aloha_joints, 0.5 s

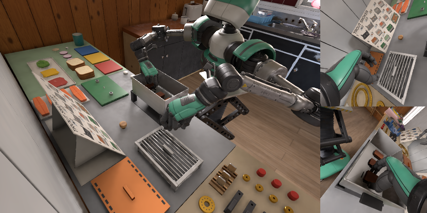R joints 85 39 -77 98 112 -76 -59, 434 -34 109, -1 -1 -100, -42 91 0, 30, tips 14 19 124, 23 64 125, 6 64 125, -10 43 56, -22 42 51. L joints 90 91 -64 109 93 -70 4, 476 399 234, -1 1 -100, -97 26 1, 30, tips 15 -24 124, 24 -69 125, 6 -69 125, -10 -40 66, -21 -39 59. Torso joints 227. Base. Camera 670 735 638, -27 -71 -65, -95 30 7
[1.564, 1.591, -1.112, 1.909, 1.629, -1.223, 0.068, 0.31, 0.015, -0.024, 0.124, 0.024, -0.069, 0.125, 0.006, -0.069, 0.125, -0.010, -0.040, 0.066, -0.021, -0.039, 0.059, 1.486, 0.676, -1.341, 1.710, 1.952, -1.335, -1.029, 0.31, 0.014, 0.019, 0.124, 0.023, 0.064, 0.125, 0.006, 0.064, 0.125, -0.010, 0.043, 0.056, -0.022, 0.042, 0.051, 0.227, 0.000, 0.000, 0.000]

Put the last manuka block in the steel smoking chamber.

[1.561, 1.592, -1.116, 1.909, 1.628, -1.218, 0.068, 0.31, 0.015, -0.024, 0.124, 0.024, -0.069, 0.125, 0.006, -0.069, 0.125, -0.010, -0.040, 0.066, -0.021, -0.039, 0.059, 1.491, 0.677, -1.359, 1.708, 1.957, -1.321, -1.037, 0.16, 0.016, 0.049, 0.116, 0.021, 0.050, 0.120, 0.005, 0.049, 0.119, -0.010, 0.043, 0.056, -0.021, 0.041, 0.052, 0.229, 0.000, 0.000, 0.000]
